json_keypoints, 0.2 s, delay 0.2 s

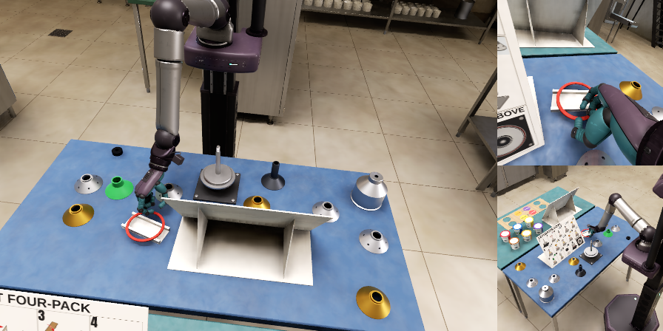R 652 -84 35, 26 27 -93, 72 -69 0, 8, tips 17 30 106, 18 63 107, 6 43 74, -10 40 66, -21 39 59. Base. Camera 1306 211 893, -73 -2 -68, -9 99 7
{"arm": {"points": [620.9, -116.6, 146.4, 641.5, -74.2, 35.2, 662.1, -93.8, 35.2], "thumb": [17.3, 30.0, 106.4], "index": [18.0, 63.4, 107.5], "middle": [6.1, 43.4, 74.4], "ring": [-9.9, 40.0, 66.2], "little": [-21.3, 39.1, 59.4]}, "base": [0.0, 0.0, 0.000]}

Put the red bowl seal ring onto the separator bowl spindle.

{"arm": {"points": [620.2, -116.1, 133.3, 640.7, -73.5, 22.0, 661.5, -93.4, 22.0], "thumb": [17.1, 30.0, 106.4], "index": [18.0, 63.5, 107.4], "middle": [6.0, 43.4, 75.0], "ring": [-9.7, 40.1, 66.6], "little": [-20.7, 39.1, 59.4]}}
